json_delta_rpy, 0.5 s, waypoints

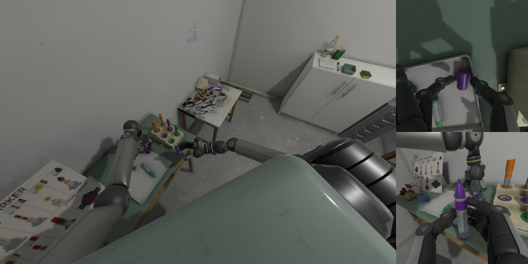R 474 -84 122, 40 90 -16, 90 -42 -9, 15, tips 0 -17 144, 23 16 146, 0 15 147, -23 16 146. L 628 100 33, -1 2 -100, 31 -95 -2, 29, tips 0 24 145, 23 -102 129, 0 -22 146, -23 -103 129. Base. Camera 120 -33 805, 52 -25 -82, -43 -90 0

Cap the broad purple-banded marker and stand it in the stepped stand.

{"right": {"position": {"x": 0.2, "y": 0.2, "z": -0.1}, "rotation": {"roll": -0.2, "pitch": 0.5, "yaw": 0.0}, "grip": 0.01, "thumb": {"thumb_x": 0.0, "thumb_y": 27.0, "thumb_z": -14.0}, "index": {"index_x": 0.0, "index_y": -15.1, "index_z": -6.1}, "middle": {"middle_x": 0.0, "middle_y": -16.4, "middle_z": -6.6}, "ring": {"ring_x": 0.0, "ring_y": -15.4, "ring_z": -5.7}}, "left": {"position": {"x": -6.5, "y": 18.4, "z": -4.1}, "grip": 0.22, "thumb": {"thumb_x": 0.0, "thumb_y": -0.1, "thumb_z": -0.1}, "index": {"index_x": 0.0, "index_y": 0.7, "index_z": 0.6}, "middle": {"middle_x": 0.0, "middle_y": 0.8, "middle_z": -0.1}, "ring": {"ring_x": 0.0, "ring_y": 0.8, "ring_z": 0.7}}, "base": {"forward": -0.1, "left": -0.1, "turn_left": 0.0}}
